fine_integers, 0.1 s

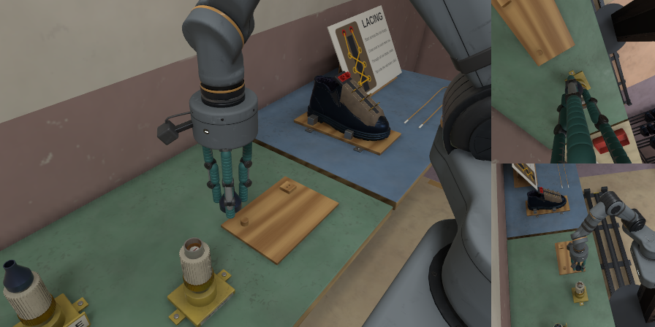R 462 -26 197, 0 -1 -100, -97 -25 0, 38. Camera 110 302 620, 56 -59 -58, -74 -68 -2
46236,-2631,19666,24833,-19202,112,3823

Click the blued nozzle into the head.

46209,2674,20052,24970,-19019,-11,3017
